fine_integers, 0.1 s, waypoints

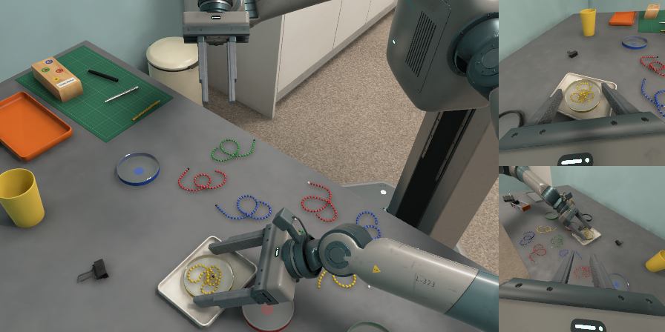R 565 110 194, 7 81 -59, 100 -9 0, 40. L 617 394 26, 78 -28 -56, -34 -94 0, 97. Camera 653 842 780, -14 -67 -73, -98 17 4
56515,11019,19379,-17396,-15894,-8862,3957,61656,39441,2604,25999,-4574,13749,9731

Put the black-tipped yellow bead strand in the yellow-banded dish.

56494,11086,19330,-17371,-15978,-8843,3956,61569,39493,5270,25996,-4680,13684,9731
